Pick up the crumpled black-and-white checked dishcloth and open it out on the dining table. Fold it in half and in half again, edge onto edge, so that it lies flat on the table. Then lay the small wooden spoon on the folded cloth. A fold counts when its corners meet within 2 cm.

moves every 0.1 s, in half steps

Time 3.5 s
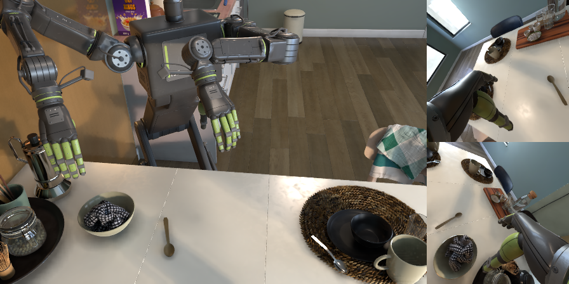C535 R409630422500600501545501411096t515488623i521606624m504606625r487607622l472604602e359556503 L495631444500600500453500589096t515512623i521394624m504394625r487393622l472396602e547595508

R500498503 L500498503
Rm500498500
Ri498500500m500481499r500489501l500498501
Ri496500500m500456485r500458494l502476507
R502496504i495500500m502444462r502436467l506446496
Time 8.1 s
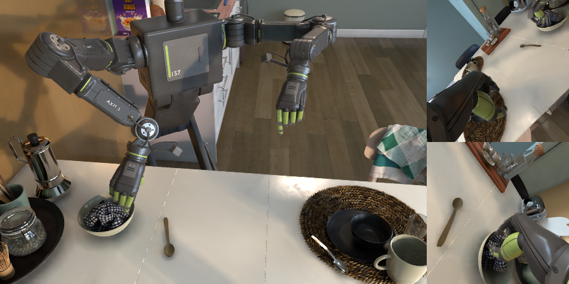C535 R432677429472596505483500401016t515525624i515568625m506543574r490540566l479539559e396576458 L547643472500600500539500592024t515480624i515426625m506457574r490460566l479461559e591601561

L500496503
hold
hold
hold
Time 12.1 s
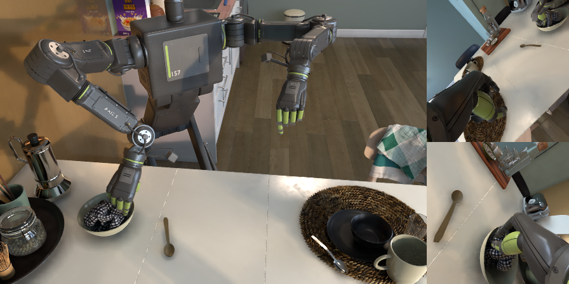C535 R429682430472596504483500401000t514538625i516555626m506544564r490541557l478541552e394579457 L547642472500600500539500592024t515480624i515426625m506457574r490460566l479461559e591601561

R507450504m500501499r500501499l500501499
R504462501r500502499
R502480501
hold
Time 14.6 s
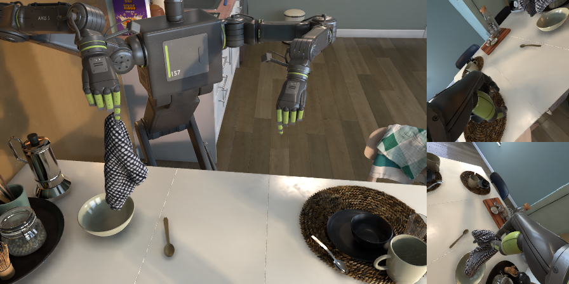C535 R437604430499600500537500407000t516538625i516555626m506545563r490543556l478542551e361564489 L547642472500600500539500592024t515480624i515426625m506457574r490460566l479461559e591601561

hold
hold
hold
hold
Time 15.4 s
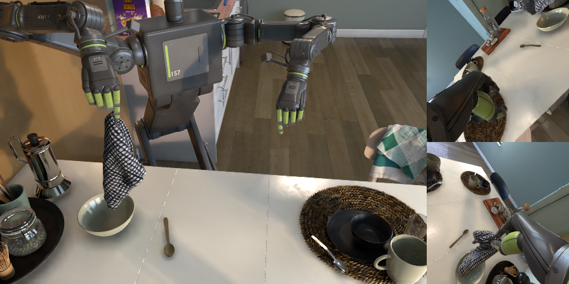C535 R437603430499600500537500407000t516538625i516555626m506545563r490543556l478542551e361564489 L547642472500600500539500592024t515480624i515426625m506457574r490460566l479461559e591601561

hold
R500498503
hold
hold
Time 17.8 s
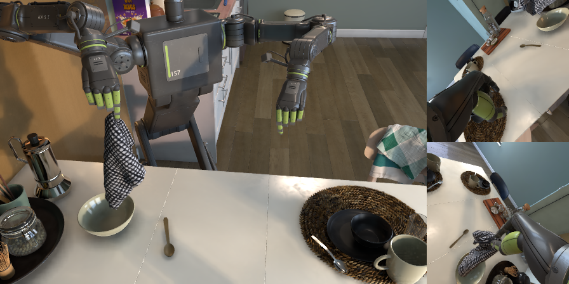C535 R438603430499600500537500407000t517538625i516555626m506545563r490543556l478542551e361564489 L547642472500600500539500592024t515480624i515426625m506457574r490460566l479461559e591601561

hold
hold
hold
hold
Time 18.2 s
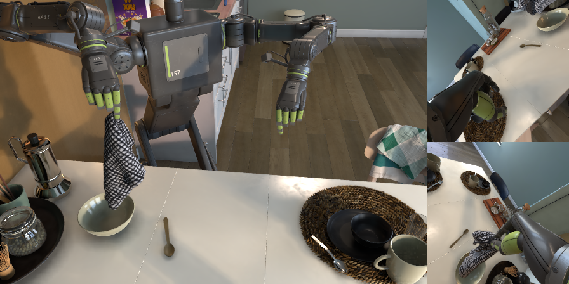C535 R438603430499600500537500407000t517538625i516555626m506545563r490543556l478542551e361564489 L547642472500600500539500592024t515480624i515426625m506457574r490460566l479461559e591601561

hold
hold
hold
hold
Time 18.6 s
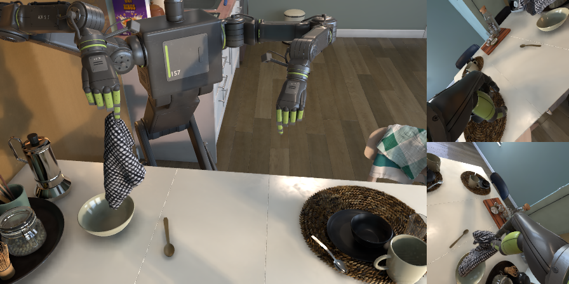C535 R438603430499600500537500407000t517538625i516555626m506545563r490543556l478542551e361564489 L547642472500600500539500592024t515480624i515426625m506457574r490460566l479461559e591601561

hold
hold
hold
R506498502 L493494502498496506500t500496500i500504500
R512498505 L486490498495490512500
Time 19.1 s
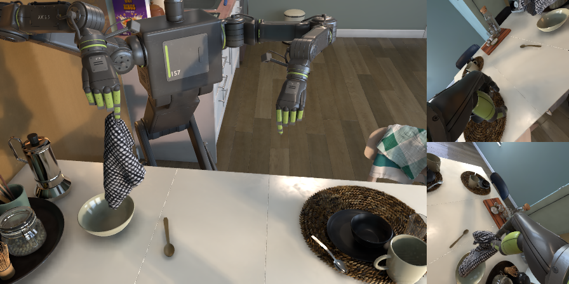C535 R438604430499600500537500407000t517538625i516555626m506545563r490543556l478542551e361564489 L546642472499600500538501593023t515480624i515427625m506457574r490460566l479461559e591601561

R520496507500502500500 L475486495496484517500
R526498509500504500500 L470482493495478522500t500497500i500503500
R529498509498504499500 L464480491494476526500t500497500i500503500
R531498510498504499500 L462480492493474528500i500503500r500500499
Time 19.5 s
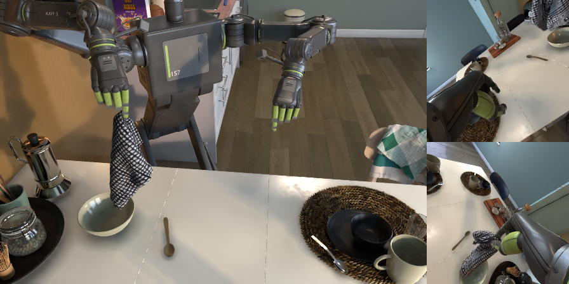C535 R443604431500600500535500406000t516538625i516555626m506545563r490543556l478542551e365559488 L539639470483598494522509597017t515475624i515431625m506457574r490460566l479461559e591602561

R531498510500504500500 L462480492493474528500t501485497i502515497m500500497r500500497l500500498
R529498512500504500500 L461480494493474528500t500496499i500505499m500500499r500500499l500500499
R529496509500504500500 L460480492494474526500t501486496i502514496m500500498r500500498l500500498
R529498509501504498500 L460480492494474526500t499507502i498493502m500500502r500500502l500500501
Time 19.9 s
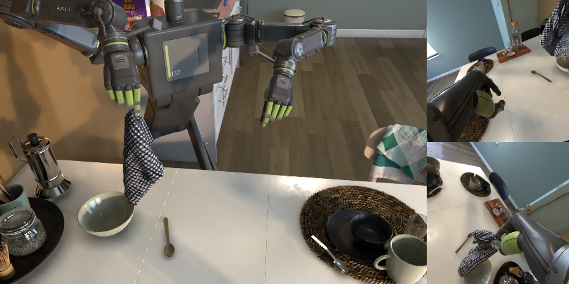C535 R450603433499600500532500405000t516538625i516555626m506545563r490543556l478542551e371554488 L530635468467593485501517599003t516467622i516440623m506457573r490460565l479461558e591603561

R529498509500504497500 L461480491493474528500
R529498509498504499500 L461480491493474528500
R531496510500504500500 L460480492494474529500
R531496510500504500500e527492486 L461480494494474529500
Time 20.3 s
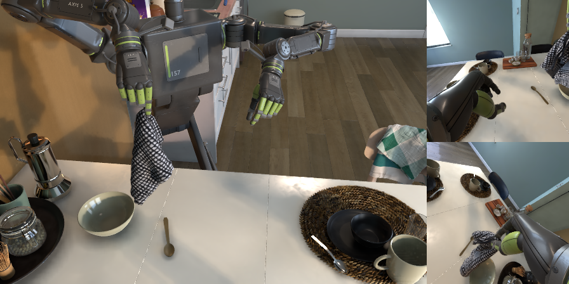C535 R456603434500600500529500404000t516538625i516555626m506545563r490543556l478542551e377550487 L521630465453584472478519596013t515473624i515434625m506457574r490460566l478461559e590606557

R529498509500504500500e522504477 L460482492493474528500i500499500
R528498507500504500500e522506474 L458482494493474528500
R528498507498504499500e522504477 L457480493493474528500
R529498509498504499500e525506476 L460482492494474526500
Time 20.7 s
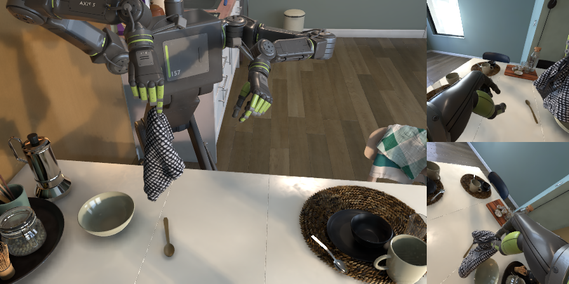C535 R463603436500600500526500403000t516538625i516555626m506545563r490543556l478542551e382550482 L512626462444571458456518588014t515474624i515433625m506457574r490460566l478461559e588611551

R529498512500504500500e525506476 L460482492495474527500
R531496510500504500500e528506476 L458482494494474529500
R529496509500504500500e528506479 L457480493493474528500
R529498509500506500500e528500485 L457482493494474526500
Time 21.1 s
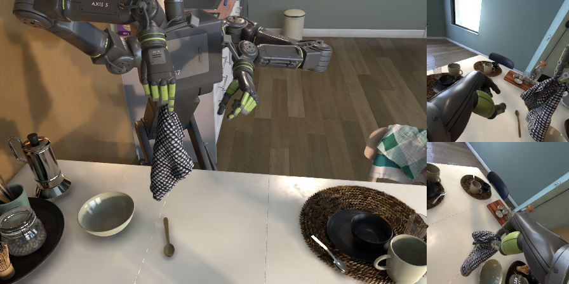C535 R469603437500600500523500403000t516538625i516555626m506545563r490543556l478542551e388552477 L503622459440557443437510577014t515474624i515433625m506457574r490460566l478461559e581617539

R526498509e530496489 L460482492494474526500
R526496509498504499500e526498491 L463484495494476523500
R520498507e520502488 L470488496495482519500
R513498506e515504489 L478490498497488513500
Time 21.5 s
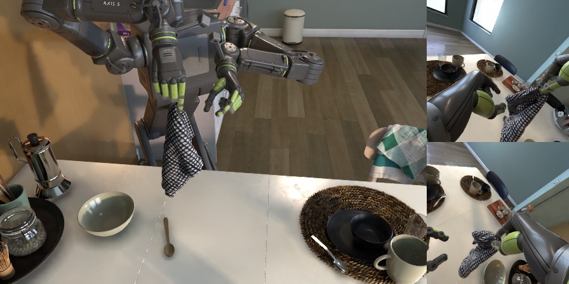C535 R475603438500600500520500402000t516538625i516555626m506545563r490543556l478542551e393551475 L495618457442544431424502565014t515474624i515433625m506457574r490460566l478461559e572622528

Ri509460476e506504492
R502498504 L497498503499498502500
hold
hold
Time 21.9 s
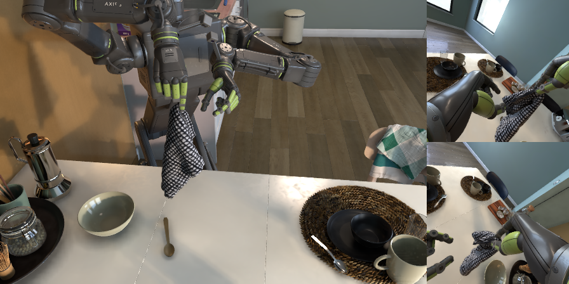C535 R475603438500600500520500402000t516538625i516555626m506545563r490543556l478542551e394552474 L494618457443542429422500563014t515474624i515433625m506457574r490460566l478461559e570622526

hold
hold
hold
hold
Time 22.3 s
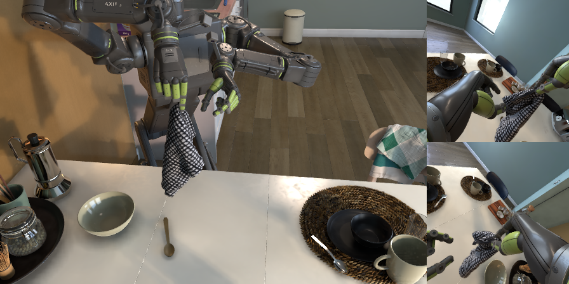C535 R475603438500600500520500402000t516538625i516555626m506545563r490543556l478542551e394552474 L494618457443542429422500563014t515474624i515433625m506457574r490460566l478461559e570622526

R500496503500502500500
hold
hold
hold
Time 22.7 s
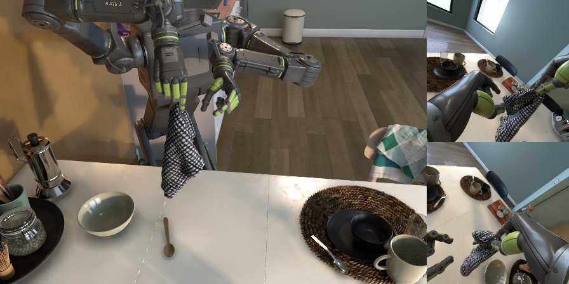C535 R475603438500600500519500402000t516538625i516555626m506545563r490543556l478542551e394551474 L494618457443542429422500563014t515474624i515433625m506457574r490460566l478461559e570622526

hold
hold
hold
hold
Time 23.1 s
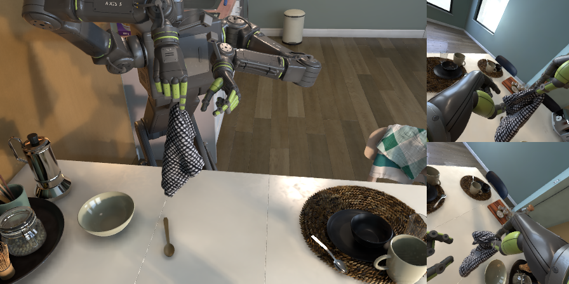C535 R475603438500600500519500402000t516538625i516555626m506545563r490543556l478542551e394551474 L494618457443542429422500563014t515474624i515433625m506457574r490460566l478461559e570622526

hold
hold
hold
R500498503
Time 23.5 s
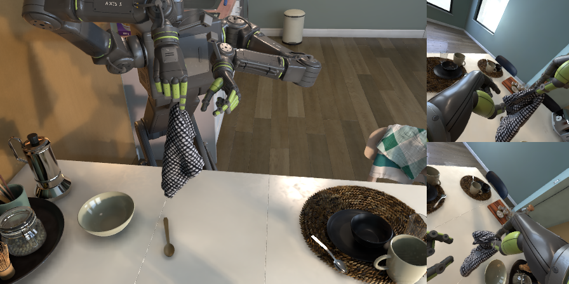C535 R475603438500600500519500402000t516538625i516555626m506545563r490543556l478542551e394551474 L494618457443542429422500563014t515474624i515433625m506457574r490460566l478461559e570622526

hold
hold
hold
hold
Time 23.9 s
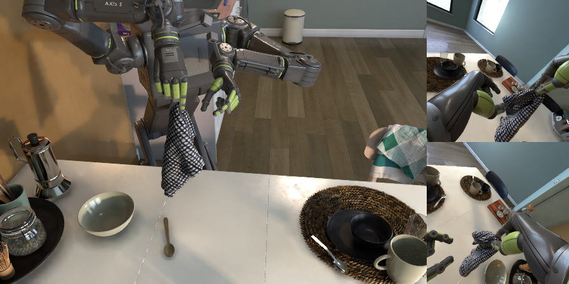C535 R475603438500600500519500402000t516538625i516555626m506545563r490543556l478542551e394551474 L494618457443542429422500563014t515474624i515433625m506457574r490460566l478461559e570622526

hold
hold
hold
hold
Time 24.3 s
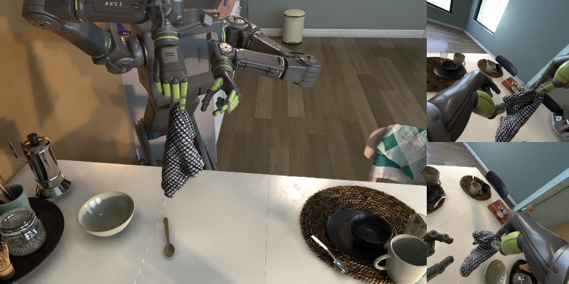C535 R475603438500600500519500402000t516538625i516555626m506545563r490543556l478542551e394551474 L494618457443542429422500563014t515474624i515433625m506457574r490460566l478461559e570622526

hold
hold
hold
hold
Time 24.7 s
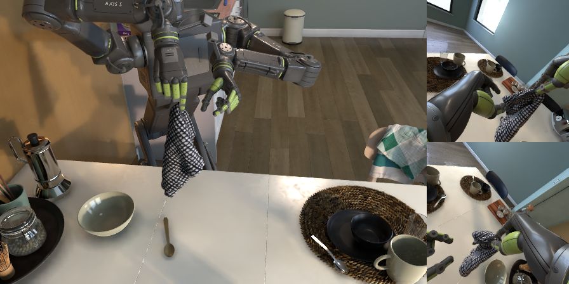C535 R475603438500600500519500402000t516538625i516555626m506545563r490543556l478542551e394551474 L494618457443542429422500563014t515474624i515433625m506457574r490460566l478461559e570622526

hold
hold
hold
hold
hold
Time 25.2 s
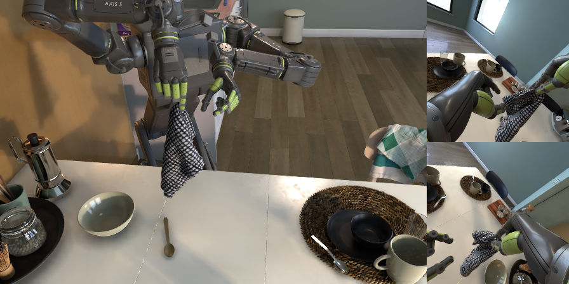C535 R475603438500600500519500402000t516538625i516555626m506545563r490543556l478542551e394551474 L494618457443542429422500563014t515474624i515433625m506457574r490460566l478461559e570622526

hold
hold
hold
hold
hold
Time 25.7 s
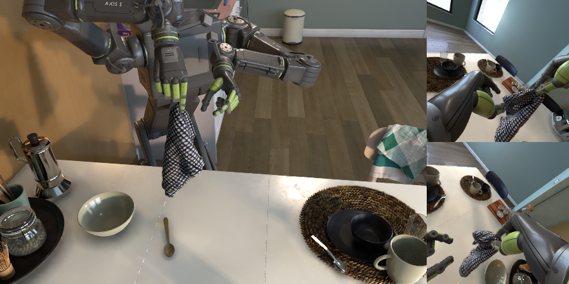C535 R475603438500600500519500402000t516538625i516555626m506545563r490543556l478542551e394551474 L494618457443542429422500563014t515474624i515433625m506457574r490460566l478461559e570622526

L498500496500506500500t500499500i500501500
L496502489500512500500t501489498i501510498m500500499r500500499
L494504485500520500500t500495500i500504500m500499500
L493504481500526500500t501488497i501511497m500500499
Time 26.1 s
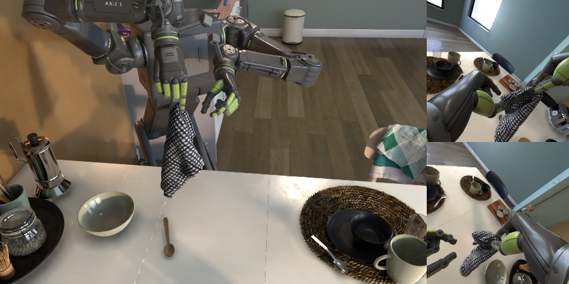C535 R475603438500600500519500402000t516538625i516555626m506545563r490543556l478542551e394551474 L493619454437542434428500569004t515467624i516439625m506457574r490460566l478461559e572623528

L491506477500530500500t500502501i500498501m500500501
L488506474500532500500t500492498i501508498m500500499r500500499l501500499
L489508473500532500500t499504501i499496501m500500501r500500501l501500500
L489506473500532500500t499504501i499497501
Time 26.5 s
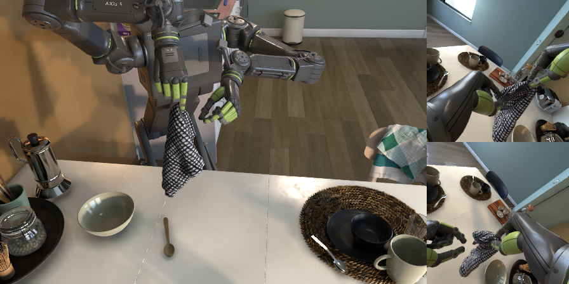C535 R475603439500600500519500402000t516538625i516555626m506545563r490543556l478542551e394551474 L490621449424542451445500584000t515463623i516444624m506456574r490460565l479461559e575622531

L489506475500530500500r500500501l500500501
L490504478500526500500t500503501
L493504484500520500500
L495500491498514499500i500499500
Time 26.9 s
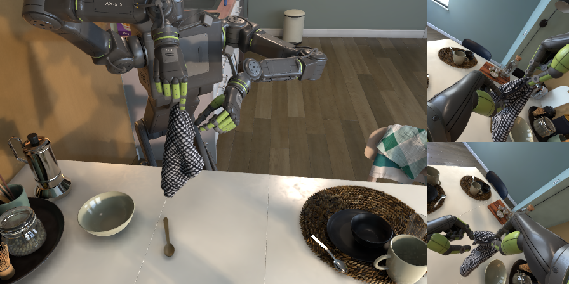C535 R475603438500600500519500402000t516538625i516555626m506545563r490543556l478542551e394551474 L488622444416542466463499593006t515469624i515439625m506456575r490460566l479461559e576618531

L498500496
L499496502500502500500
hold
L500498503
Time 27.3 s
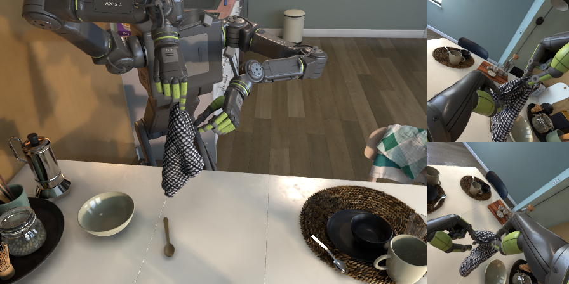C535 R475603439500600500519500402000t516538625i516555626m506545563r490543556l478542551e394551474 L487622444415543469466500594006t515469624i516438625m506456575r490460566l479461560e576617531

hold
L499500502
L488504498
L480508493e487504484
L475510492
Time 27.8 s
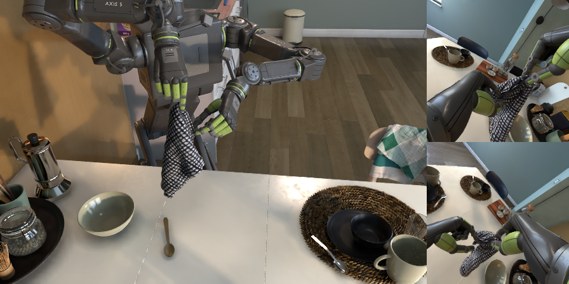C535 R475603438500600500519500402000t516538625i516555626m506545563r490543556l478542551e394552474 L484624442415543469466500594006t515469624i516438625m506456575r490460566l479461560e574618529

L477508494
L487504497
hold
hold
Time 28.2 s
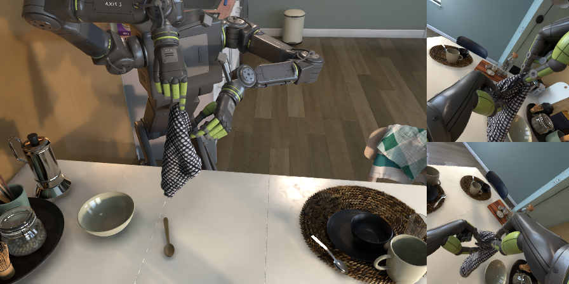C535 R475603438500600500519500402000t516538625i516555626m506545563r490543556l478542551e394552474 L482625441415543469466500594006t515469624i516438625m506456575r490460566l479461560e572619527

hold
hold
hold
hold
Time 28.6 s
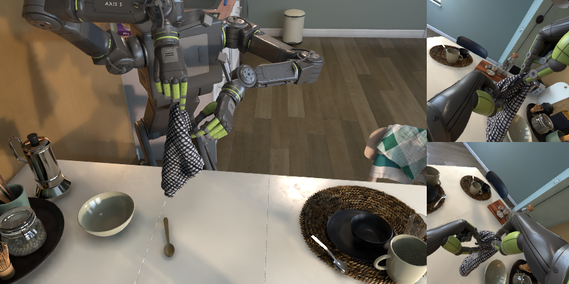C535 R475603438500600500519500402000t516538625i516555626m506545563r490543556l478542551e394552474 L482625441415543469466500594006t515469624i516438625m506456575r490460566l479461560e572619527

hold
hold
hold
hold
